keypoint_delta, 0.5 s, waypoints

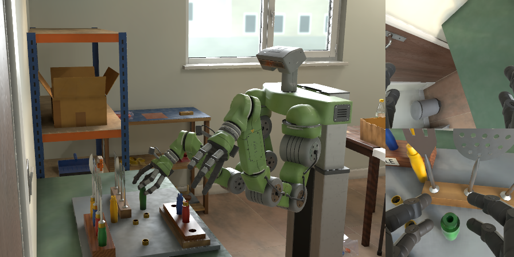R -195 633 1760, -70 63 -34, -43 0 90, 42, tips 18 -29 146, 18 29 146, -18 30 146, -18 -29 147. L 20 425 1248, -53 68 -50, 7 63 78, 126, tips 18 74 147, 18 -74 147, -18 -74 147, -18 74 147. Base. Camera 745, 0 22 97, 100 -1 0

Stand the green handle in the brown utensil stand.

R499498500498501504502501496t500500500i500500500m500500500r500501500 L500500500500500500500500500 B500500500
